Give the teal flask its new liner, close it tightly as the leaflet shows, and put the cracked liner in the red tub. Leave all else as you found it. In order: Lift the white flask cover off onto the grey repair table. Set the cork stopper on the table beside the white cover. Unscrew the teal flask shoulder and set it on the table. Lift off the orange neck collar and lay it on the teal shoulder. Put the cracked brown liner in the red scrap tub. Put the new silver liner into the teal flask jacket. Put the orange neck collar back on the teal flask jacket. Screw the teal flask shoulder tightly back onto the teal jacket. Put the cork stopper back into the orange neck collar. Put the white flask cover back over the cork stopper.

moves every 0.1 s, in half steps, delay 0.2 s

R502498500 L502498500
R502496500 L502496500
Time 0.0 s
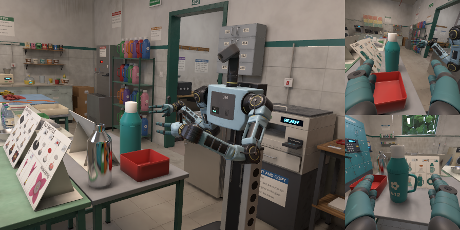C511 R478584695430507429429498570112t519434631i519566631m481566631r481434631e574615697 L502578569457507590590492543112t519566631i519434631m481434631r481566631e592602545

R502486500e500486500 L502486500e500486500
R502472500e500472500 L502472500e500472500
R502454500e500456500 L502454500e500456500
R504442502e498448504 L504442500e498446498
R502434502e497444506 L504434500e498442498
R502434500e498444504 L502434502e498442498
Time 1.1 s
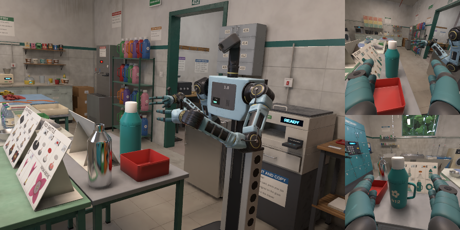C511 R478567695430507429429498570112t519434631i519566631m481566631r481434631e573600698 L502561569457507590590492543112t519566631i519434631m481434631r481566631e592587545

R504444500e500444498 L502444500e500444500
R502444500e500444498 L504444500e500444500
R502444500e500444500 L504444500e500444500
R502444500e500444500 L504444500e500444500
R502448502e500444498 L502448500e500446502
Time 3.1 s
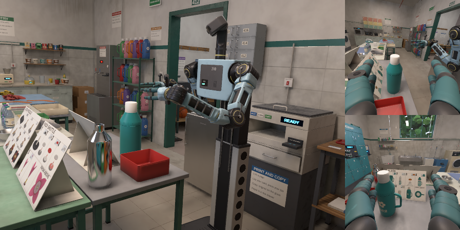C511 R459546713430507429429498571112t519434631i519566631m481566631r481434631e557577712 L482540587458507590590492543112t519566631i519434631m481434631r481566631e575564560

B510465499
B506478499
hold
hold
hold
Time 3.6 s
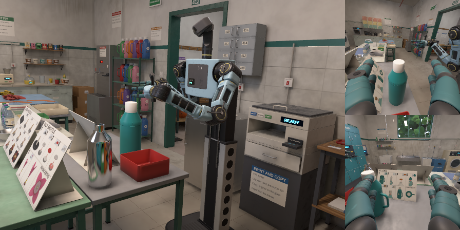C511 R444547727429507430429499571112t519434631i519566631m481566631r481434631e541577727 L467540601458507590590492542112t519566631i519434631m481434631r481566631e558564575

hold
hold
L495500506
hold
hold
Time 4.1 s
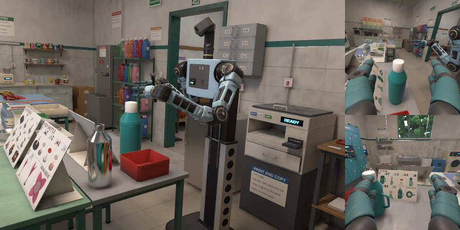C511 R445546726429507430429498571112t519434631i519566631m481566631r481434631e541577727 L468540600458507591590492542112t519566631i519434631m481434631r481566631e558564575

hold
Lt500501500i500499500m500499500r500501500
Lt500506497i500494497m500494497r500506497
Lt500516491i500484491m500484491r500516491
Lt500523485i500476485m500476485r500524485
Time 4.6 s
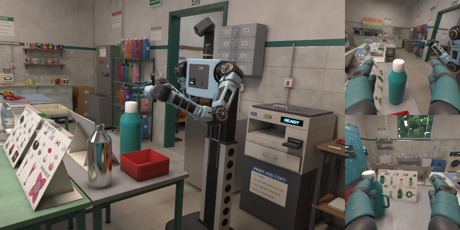C511 R445546726429507430429498571112t519434631i519566631m481566631r481434631e541577727 L468540600458507590590492542112t519567631i519433631m481433631r481567631e558564576

Lt500522485i500477484m500477484r500523484
hold
Lt500506495
hold
hold
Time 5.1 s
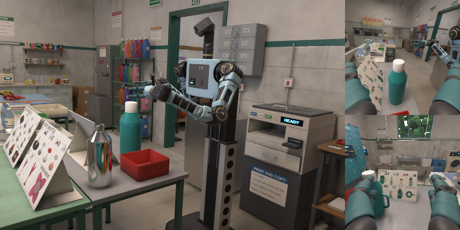C511 R445546726429507430429498571112t519434631i519566631m481566631r481434631e541577727 L468540600458507591590492542112t519594614i519407614m481407614r481593614e558564576

hold
L504494500504500500500
L506486499510498501500e506502499
L511472493520498500500e513502495
L517456488532496501500e521502490
L524440480544496500500e529504489
L529426471556496500500e537506488
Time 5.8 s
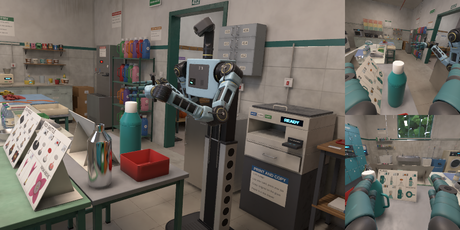C511 R445546726429507430429498571112t519434631i519566631m481566631r481434631e541577727 L468538600457503590590490543112t519594613i519406613m481406613r481594613e559565575

L535414455569496497500e546506487
L540404440581496492500e552504485
L544400420592498489500e560502486
L546400400602500484500e566500485
L545408378611504479500e568498485
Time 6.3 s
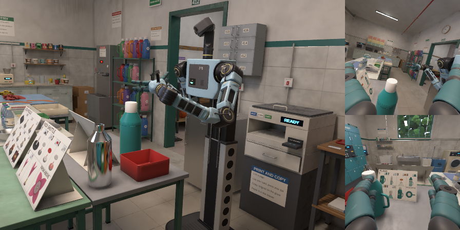C511 R445546726429507430429498571112t519434631i519566631m481566631r481434631e541577727 L474523593454470584588473538112t519594613i519406613m481406613r481594613e566565572

L540422359619508472500e572494483
L532444346626514465500e574490483
L522472341631520459500e576486486
L510504344633526453500e576480486
L498538357636530447500e576476488
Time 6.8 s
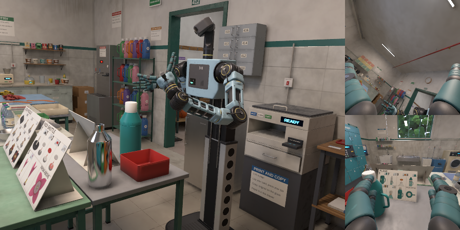C511 R445546726429507430429498571112t519434631i519566631m481566631r481434631e541577727 L482504568447428544581442502112t519594613i519406613m481406613r481594613e581564568

L488572378636536443500e574472487
L481600410637540441500e570468487
L478620443633544441500e564464486
L480632476627546438500e560462488
L493630491609540433500e555462492
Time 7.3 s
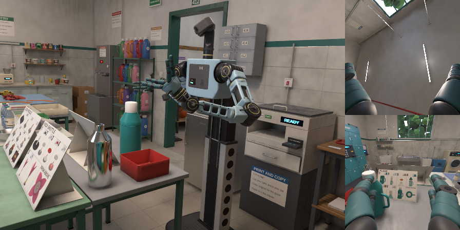C511 R445546726429507430429498571112t519434631i519566631m481566631r481434631e541577727 L481511538424436490552450431112t519594613i519406613m481406613r481594613e596558565

L513608493578532429500e553468497
L533576493545528430500e546474503
L546548501522528438500e540480506
L555528512511530447500e536478504
L556516522506532456500e532472499
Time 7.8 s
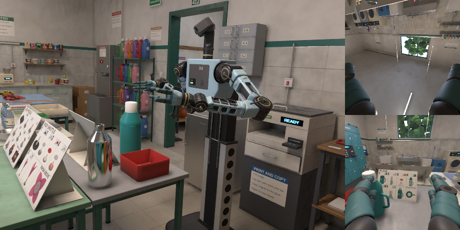C511 R445546726429507430429498571112t519434631i519566631m481566631r481434631e541577727 L480536534402488484517496402112t519594613i519406613m481406613r481594613e607551563

L551506529503532466500
L545500531501530474500
L537496528500524480500
L528496521499518486500
L517496512
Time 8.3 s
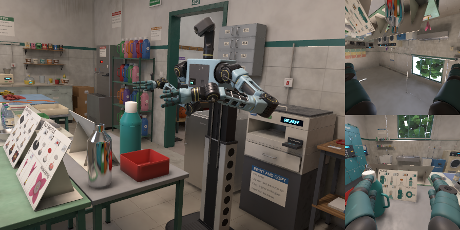C511 R445546726429507430429498571112t519434631i519566631m481566631r481434631e541577727 L491541538402518505495500400112t519594613i519406613m481406613r481594613e614547564

hold
hold
hold
hold
R498498498498498500500
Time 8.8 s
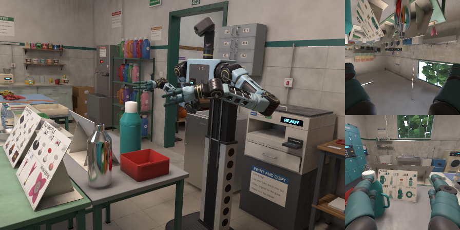C511 R445546726429507430429498571112t519434631i519566631m481566631r481434631e541577727 L494541541404524513487500401112t519594613i519406613m481406613r481594613e615546564

R491490485496494502500
R479478466491488505500
R470462441489478509500
R460444416485470513500e427516507
R459424389482460514500e405516506
R463406366482452514500e383512506
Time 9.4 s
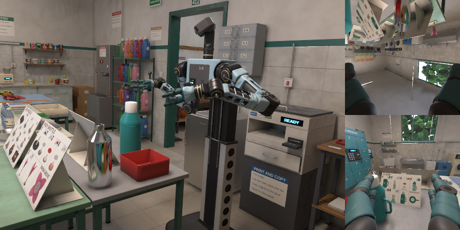C511 R442542719435502424424499565112t519434631i519566631m481566631r481434631e537578728 L494541541404524512487500401112t519594613i519406613m481406613r481594613e615546564

R476390345484444515500e366502511
R493378328490436515500e350490511
R516374319499432514500e338474512
R541378313511432513500
R565394314523434510500
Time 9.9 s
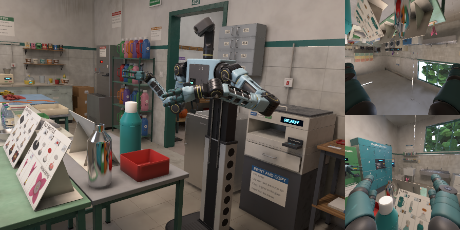C511 R437521689467488406406496533112t519434631i519566631m481566631r481434631e514580730 L494541541404524512487500401112t519594613i519406613m481406613r481594613e615546564

R584418322535440510500
R597450335547446509500e350396517
R599484355556456508500e367384519
R595518377561468508500e386378519
R583548400564478506500e406378517
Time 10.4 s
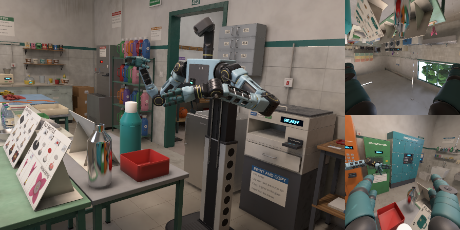C511 R452504652511508401401488488112t519434631i519566631m481566631r481434631e480567732 L494541541404524512487500401112t519594613i519406613m481406613r481594613e615546564

R566572424566490507500e424378516
R541588450566500507500e442380520
R515600475566510507500e457384526 L502498504
R488604501562520504500e472388533
R466604523558530504500e486396541
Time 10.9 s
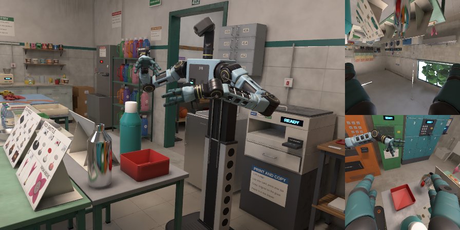C511 R466516633520551416404493472112t519434631i519566631m481566631r481434631e460542735 L494541541404524512487500401112t519594613i519406613m481406613r481594613e615546564

R449596543554536501500e496408542
R438588558548540501500e504422541
R433576566542542500500e510432541
R435566570534542499500e516442542
R441556570528540497500e516454536
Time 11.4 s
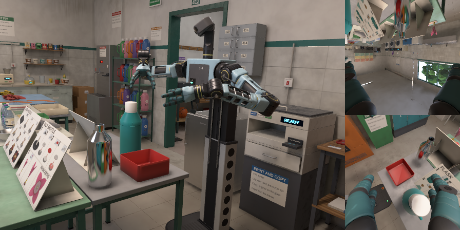C511 R458537639504579439400499492112t519434631i519566631m481566631r481434631e457522743 L494541541404524512487500401112t519594613i519406613m481406613r481594613e615546564

R449546567522536496500e517466534
R458536560518530498500e515474528 Le498500498
R465528549514524497500e514478520
R476520538510520499500e511486515
R485512525e505494507
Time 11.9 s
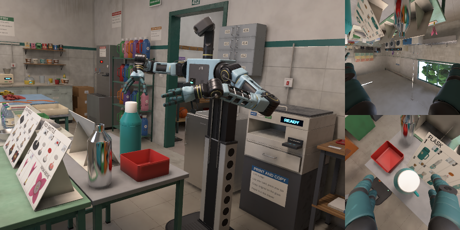C511 R446548652492589455402500517112t519434631i519566631m481566631r481434631e461513751 L494541541404524513487500401112t519594613i519406613m481406613r481594613e615546564

Re504498504
R499502506502502500500
hold
hold
hold
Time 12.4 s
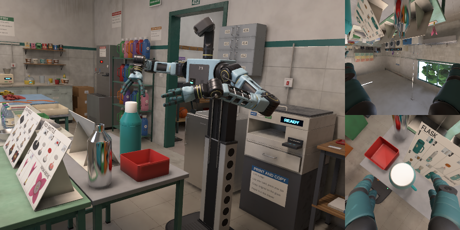C511 R443550656490591459403500524112t519434631i519566631m481566631r481434631e462511753 L494541541404524513487500401112t519594613i519406613m481406613r481594613e615546564

hold
hold
R504498502
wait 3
R500520496t500506500i500494500m500494500r500506500
R499542488t500512500i500488500m500488500r500512500
R496564479t500512500
R495572473t500511500i500489500m500489500r500511500
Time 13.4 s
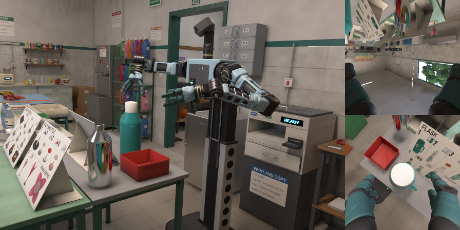C511 R443552656490591459403500524109t519437631i519563631m481563631r481437631e462511753 L494541541404524512487500401112t519594613i519406613m481406613r481594613e615546564

R495572471t500511500i500489500m500489500r500511500
R495562473t500501500i500499500m500499500r500501500
R498542484t500504500i500494500m500494500r500506500
Rt500503500i500497500m500497500r500503500
hold
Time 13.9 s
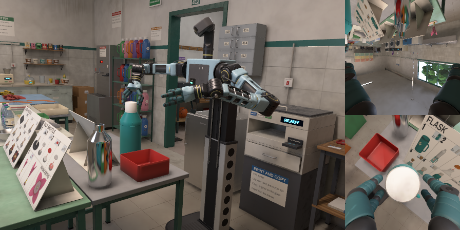C511 R442565650490591460403500524082t519451631i519550632m481550632r481450632e459515749 L494541541404524512487500401112t519594613i519406613m481406613r481594613e615546564

Ri500497500m500496500r500503500
Rt500502500i500495500m500495500r500505500
Rt500501500i500498500m500498500r500502500
R500500500t500503500i500496500m500496500r500504500
Rt500504500i500496500m500496500r500504500
hold
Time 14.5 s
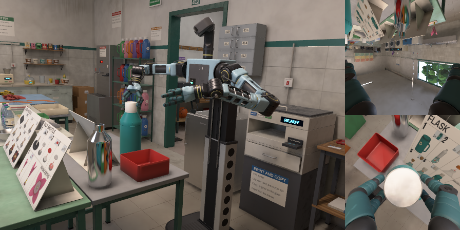C511 R442567649490591459403500524072t519456631i519544632m481544632r481456632e459516748 L494541541404524513487500401112t519594613i519406613m481406613r481594613e615546564

Rt500504500i500496500m500496500r500504500
Rt500504500i500496500m500496500r500504500
Rt500504500i500496500m500501500r500504500
Rt500501500i500499500m500498500r500501500
Rt500504499i500493499m500492499r500507499
Rt500507499i500487499m500486499r500512499
Rt500509499i500485498m500485498r500514498
R502486502i500487498
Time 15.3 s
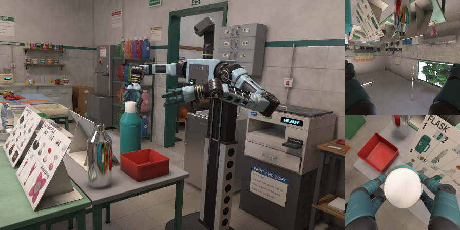C511 R442567649490591459403500524062t519461631i519539631m481540631r481461632e459516747 L494541541404524512487500401112t519594613i519406613m481406613r481594613e615546564

R502464502
R502432504
R502402504e498468498 Le498498498
R502382516500502500500e503462506
R506378537500504500500
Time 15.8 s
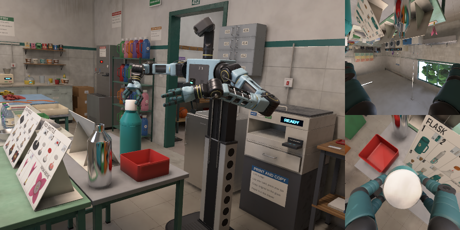C511 R442563649490591459403500524058t519463631i519537631m481538631r481462631e459515748 L494541541404524513487500401112t519594613i519406613m481406613r481594613e615546564

R509394567500506500500
R510422596500508500500
R511462608500508498500
R510500603500508498500
R507544585500510498500
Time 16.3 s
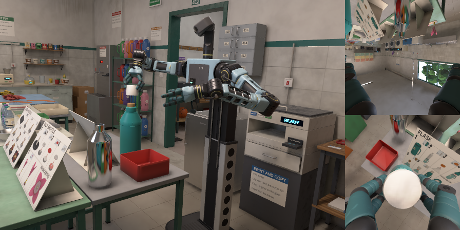C511 R442541658488590459404499527058t519463631i519537631m481538631r481462631e463509754 L494541541404524513487500401112t519594613i519406613m481406613r481594613e615546564

R505584567502510498500
R505614547502512500500
R507630533502510500500
R506636525500510500500
R506638519500510500500
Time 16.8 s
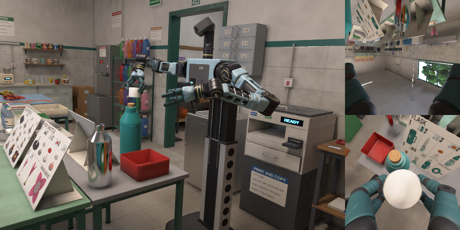C511 R443550674486591460406500534058t519463631i519537631m481538631r481462631e475511768 L494541541404524513487500401112t519594613i519406613m481406613r481594613e615545564

R506638517500510500500
R507638515500510500500
R505640515500510500500
R505640515500510500500
R505640515500510500500
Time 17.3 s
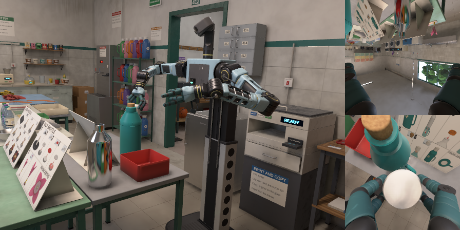C511 R444579678483591461409500540058t519463631i519537631m481538631r481462631e478514770 L494541541404524512487500401112t519594613i519406613m481406613r481594613e615545564

R505640515500510502500
R505640515500510502500e465538464
R505640515500510502500e464544458
R505636513500510500500e464548454
R505628513500510500500e470552455
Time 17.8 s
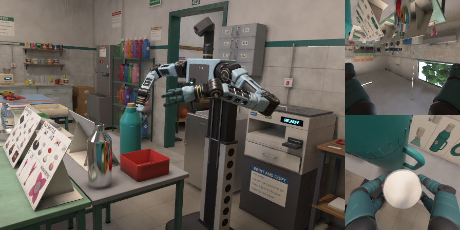C511 R444607680481591463412500547057t519463631i519537631m481538631r481462631e473520765 L494541541404524512487500401112t519594613i519406613m481406613r481594613e615545564

R505612511500508500500e476550457
R503588508500506502500
R503566506
R502550504
R502534502
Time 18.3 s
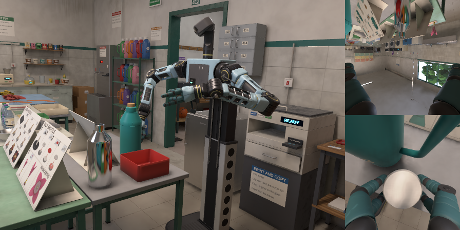C511 R444632683479591464415501552057t519463631i519537631m481538631r481462631e467530757 L494541541404524512487500401112t519594613i519406613m481406613r481594613e615545564

R502520500
hold
hold
hold
hold
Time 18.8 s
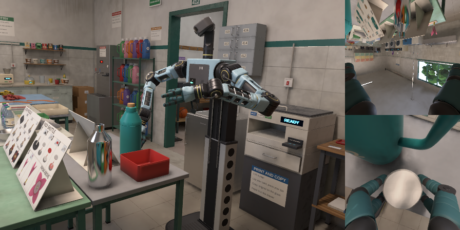C511 R444639683478591464415500553058t519463631i519537631m481538631r481462631e467534754 L494541541404524512487500401112t519594613i519406613m481406613r481594613e615545564

Rt500504500i500495500m500493500r500507500
R502500502t500501500i500501500m500501500r500500501
Rt500498500i500502500m500502500r500498500
Rt500496500i500504500m500504500r500496500
R500498502t500489500i500510500m500510500r500490500
R502494502t500487500i500513500m500511500r500488500
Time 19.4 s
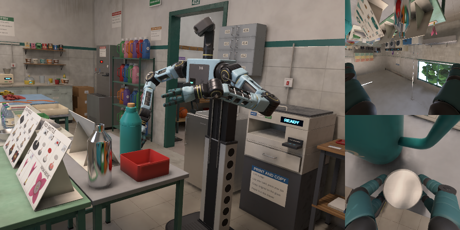C511 R444639683478591464415500553060t519462631i519539631m481540631r481460631e467534754 L494541541404524512487500401112t519594613i519406613m481406613r481594613e615545564

R505480509t499492500i500509500m500507500r500492500
R511460515
R518432524500502500500i500501500
R524408525500504498500
R525388511502508496500
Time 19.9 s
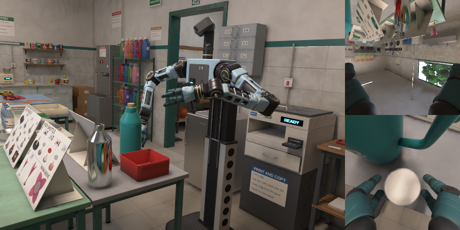C511 R445637684478591464415500553084t519450631i519550631m481550631r481450631e468532756 L494541541404524513487500401112t519594613i519406613m481406613r481594613e615545564

R527376495505512492500
R526370477507516491500
R526368466509518489500
R524368460509518489500
R524370460509520487500
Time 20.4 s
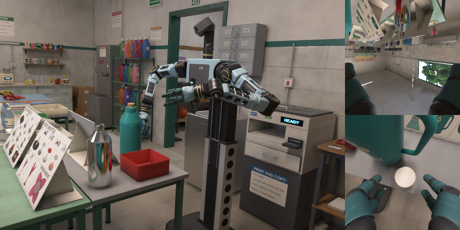C511 R449615685478592467419501558084t518450631i519550631m481550631r481450631e473522765 L494540541404524513487500401112t519594613i519406613m481406613r481594613e615545564

R524370460509520487500
R524368460511520487500
R522368458511520489500
R523368456511520489500e449478451
R517370451511520487500
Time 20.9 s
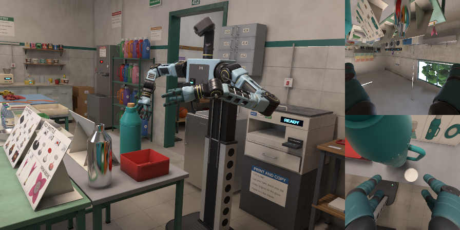C511 R454589678481595476428503569084t518450631i519550631m481550631r481450631e472518764 L494541541404524512487500401112t519594613i519406613m481406613r481594613e615545564

R509372449511522487500
R494384439514524485500
R477400429516524484500
R458428421516522482500
R442456418514520481500
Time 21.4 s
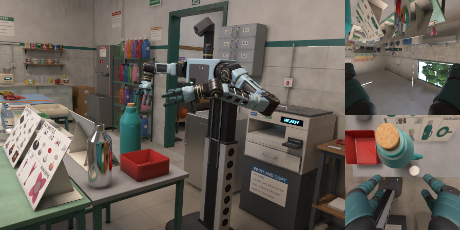C511 R456563668486598486439503579084t518450631i519550631m481550631r481450631e461513752 L494541541404524512487500401112t519594613i519406613m481406613r481594613e615545564

R439480427512516483500
R444492440509514487500
R458496458507510493500
R471498473504506496500
R483498486
